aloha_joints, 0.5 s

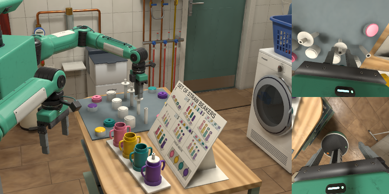R joints 99 68 -81 140 -75 98 -94, 362 -268 270, 0 0 -100, -21 -98 0, 110. L joints 81 72 -88 102 86 -84 -117, 542 460 122, 1 0 -100, 55 -83 0, 34. Torso joints 652. Base. Camera 737 -1224 873, -8 91 -41, 99 10 2
[1.415, 1.265, -1.534, 1.783, 1.497, -1.463, -2.035, 0.31, 1.726, 1.182, -1.416, 2.446, -1.307, 1.717, -1.647, 1.00, 0.652, 0.000, 0.000, 0.000]

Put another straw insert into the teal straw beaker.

[1.403, 1.264, -1.537, 1.779, 1.490, -1.449, -2.037, 0.31, 1.726, 1.182, -1.417, 2.446, -1.307, 1.717, -1.647, 1.00, 0.652, 0.000, 0.000, 0.000]
